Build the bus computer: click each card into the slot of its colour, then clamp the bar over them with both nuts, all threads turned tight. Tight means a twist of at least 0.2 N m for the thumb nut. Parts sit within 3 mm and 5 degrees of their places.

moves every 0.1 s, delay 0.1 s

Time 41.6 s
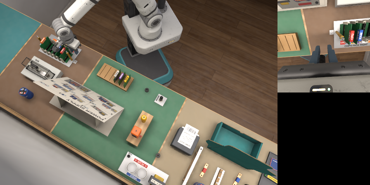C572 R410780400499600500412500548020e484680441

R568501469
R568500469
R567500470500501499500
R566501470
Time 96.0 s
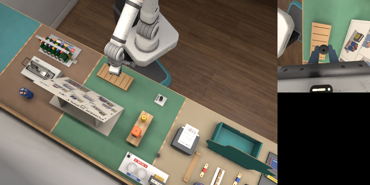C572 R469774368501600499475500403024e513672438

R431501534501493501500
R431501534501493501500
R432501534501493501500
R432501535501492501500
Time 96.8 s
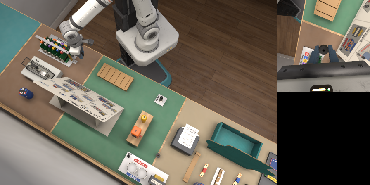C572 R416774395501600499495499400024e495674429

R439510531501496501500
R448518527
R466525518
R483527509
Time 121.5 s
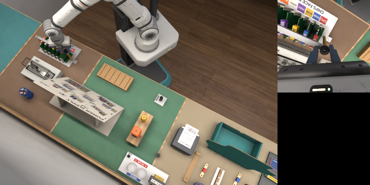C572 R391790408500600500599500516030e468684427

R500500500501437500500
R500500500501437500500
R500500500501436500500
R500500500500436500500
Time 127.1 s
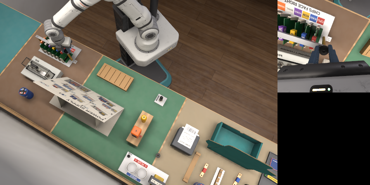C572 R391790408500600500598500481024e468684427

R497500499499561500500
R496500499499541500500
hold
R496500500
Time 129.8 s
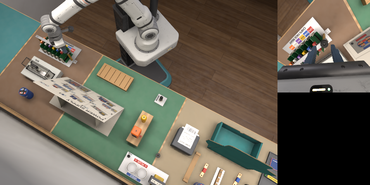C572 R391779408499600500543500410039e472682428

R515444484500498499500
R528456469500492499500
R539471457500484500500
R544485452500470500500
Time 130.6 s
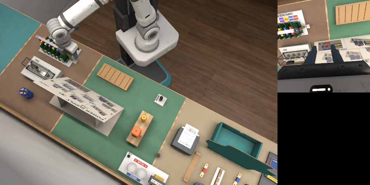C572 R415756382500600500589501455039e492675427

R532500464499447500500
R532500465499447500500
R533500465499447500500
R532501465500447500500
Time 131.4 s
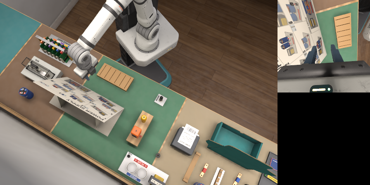C572 R440756353500600500554500584039e499675422

R532500465500447500500
R532500465499447499500
R533500465499447499500
R532500464500447500500
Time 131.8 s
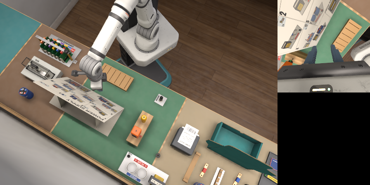C572 R453756339500600500483500599039e500675417

R532500464500447501500
R532500465500447500500
R532500466500447499500
R532500465499447500500
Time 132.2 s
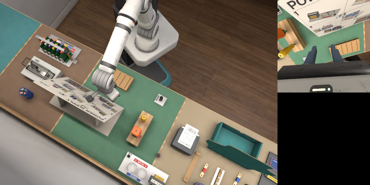C572 R466756325500600501421499562039e501677410

R532500464499447500500
R532499465499447500500
R532500465500447500500
R532500465500447500500
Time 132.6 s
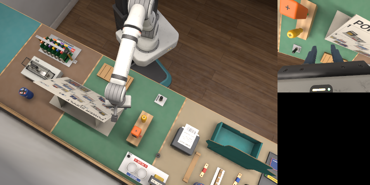C572 R479756311500600500400500493039e502680400

R532500465499447500500
R532500465499447500500
R532500465499447500500
R532501464500447500500
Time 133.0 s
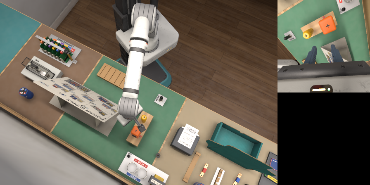C572 R492756297499600500431500428039e505685389

R533502464500447500500
R536505460499448500500
R540508456499452500500
R542515454499464500500
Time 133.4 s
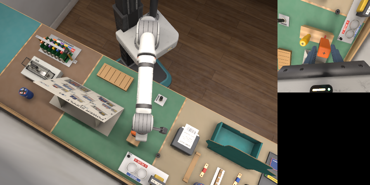C572 R506757281500600500496500400039e509694376

R542520455500477500500
R537527461500489500500
R530532467
R521540476
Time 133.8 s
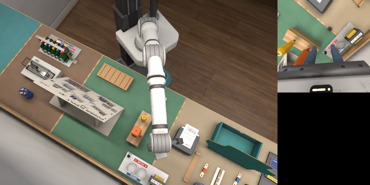C572 R521766264499600501525501403039e517712359

R514546484
R507551492
R502552497
R500552500
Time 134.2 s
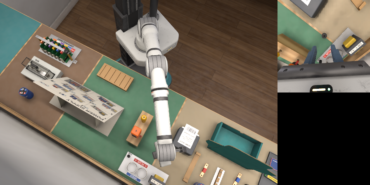C572 R526785259499600500525501403039e520723351

R499551500
R500543500
R500532500
R500518500
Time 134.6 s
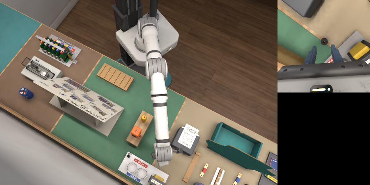C572 R526804259499600500525501403039e520726349

hold
hold
hold
hold
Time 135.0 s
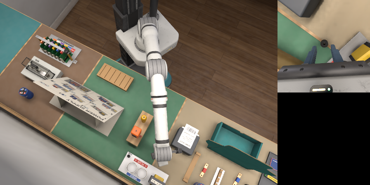C572 R526807259499600500525500403039e520727349

R500507500
R500516499
R500523499
R499524499
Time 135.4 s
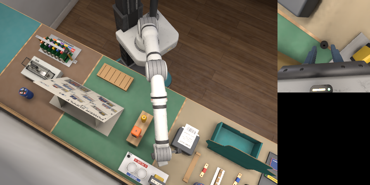C572 R526811258500600500525500403039e520728348

R499519499499500499500
R499514500
R500507500
hold
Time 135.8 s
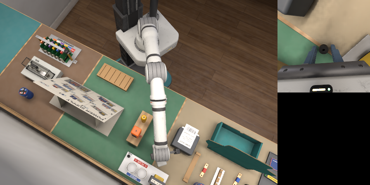C572 R526818258500600499525499403039e520731347

hold
R500503501500500500461
hold
hold
hold
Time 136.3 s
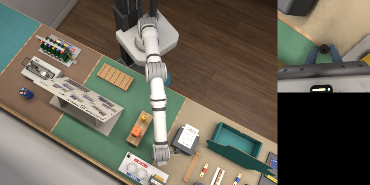C572 R526818259500600500525500403031e520731347

R501503498500500500500
hold
hold
hold
R500491499
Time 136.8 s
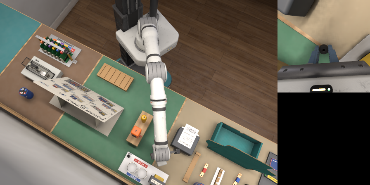C572 R526818258500600500525500403024e520731347

R500478499
R500457500
R500444501
R500435500
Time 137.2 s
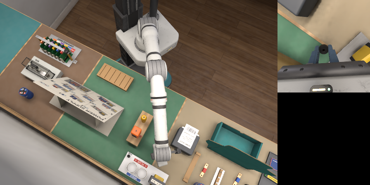C572 R526807258500600499525499403024e520728348

R500434500
R500433501
R499434502
R494437506
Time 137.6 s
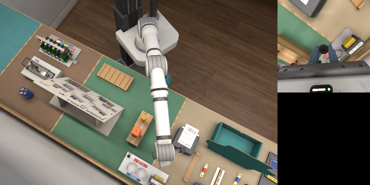C572 R526780258500600499524499403024e520723351

R486442513
R472453527
R460466539
R451481547500502500500
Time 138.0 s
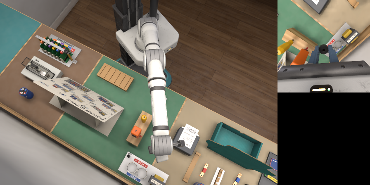C572 R519759265500600499524500403024e517716355

R448492549500503500500
R448499550500503500500
R448500551501504501500
R447500551501505501500
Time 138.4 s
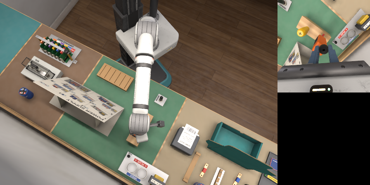C572 R498756285501600499521499402024e508694376

R447500550501505501500
R447500551500504500500
R448500551500504500500
R447500550500505500500
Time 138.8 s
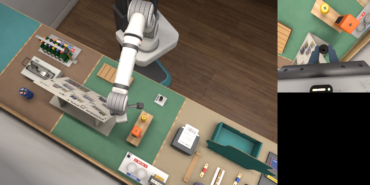C572 R477756305500600499515499401024e502684392

R447500550501505501500
R447499550501505501500
R447499550501505501500
R447499550500505500500
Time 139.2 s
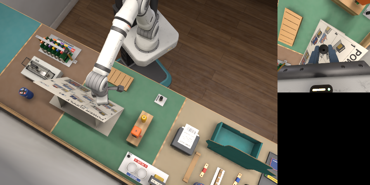C572 R456756325500600499508499400024e498679406

R447500550500505500500
R447500551501505501500
R447500550501504501500
R447500550501504501500
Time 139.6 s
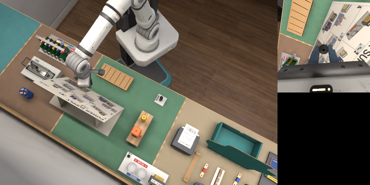C572 R436756346500600499501499400024e494677415

R446500550500505501500
R446500550500505501500
R446500550501505501500
R446499550501505500500
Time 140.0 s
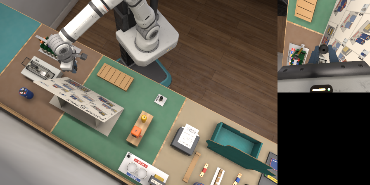C572 R415756366500600499495499400024e489677420

R446499550501505500500
R446500551500505500500
R446500550501504501500
R446500550501504501500
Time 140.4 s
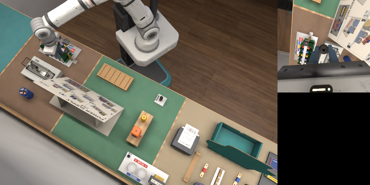C572 R394756386501600499488499401024e479680422

R447500550501505501500
R446501551500505501500
R447500551500504501500
R447501550500503500500
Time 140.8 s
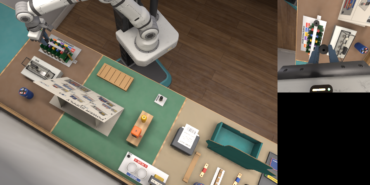C572 R373756407500600499481499402024e465685426

R447502549501503500500
R449508548
R453515545
R464526535500501501500
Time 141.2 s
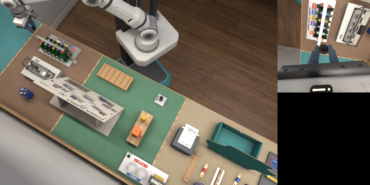C572 R352758426500600500478500402024e447698432

R475537524
R488546511
R496549503
R500544499
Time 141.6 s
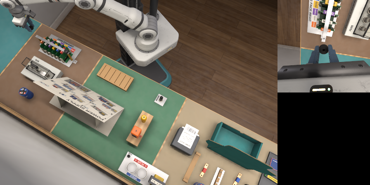C572 R343773435500600499477499403024e436708437

R500533499
R500518500
hold
hold
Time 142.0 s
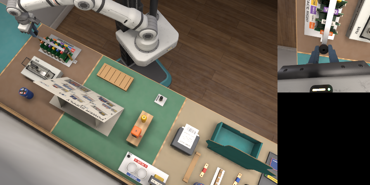C572 R343785435500600499478499403024e435710436

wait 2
R501505499
R501510499
R501513499
R500511500
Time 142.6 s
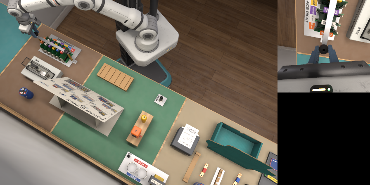C572 R343787435500600499478499403024e435710436

R500509500
hold
hold
R500503500
R500498500
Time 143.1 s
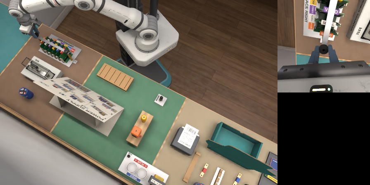C572 R343788435499600499478499403024e435710436

R500496500
hold
hold
hold
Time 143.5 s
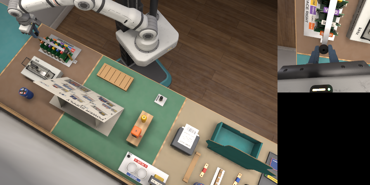C572 R343787435500600499478499403024e435710436

R499502500
R499505500
R499508500
R500508500
hold
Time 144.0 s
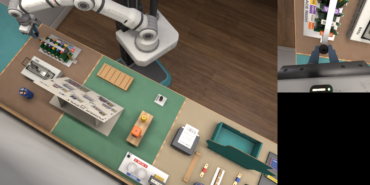C572 R343788435499600499478499403024e434710436

R500509500
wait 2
R500503500
R500498500
R500496500
hold
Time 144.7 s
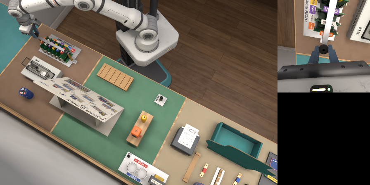C572 R343788435500600499478499403024e434711436

hold
hold
R501502500
R503505499
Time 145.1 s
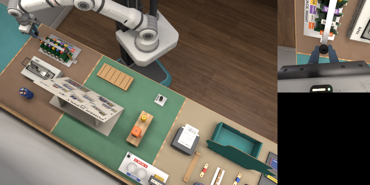C572 R343787435500600499478499403024e434710436

R503508499
R501508499
R501509500
hold
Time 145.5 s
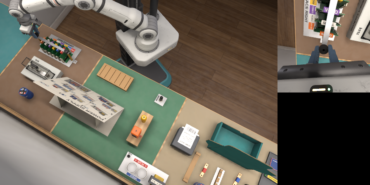C572 R343788435499600499478499403024e435710436

hold
R501503500
R501498500
R501496500
hold
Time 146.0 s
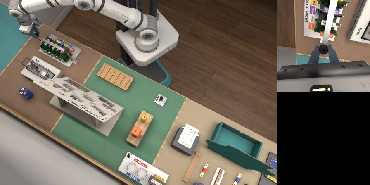C572 R343788435500600499478499403024e435710436

hold
hold
R500502500
R499505501
R499508501
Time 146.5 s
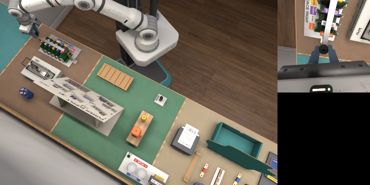C572 R344787435500600499478499403024e435710436

R499508501
R500508501
hold
R500509501501500499500
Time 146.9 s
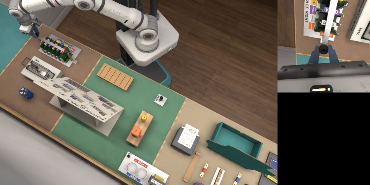C572 R343788435499600499478499403024e435710437

hold
hold
R500503500
R500498500
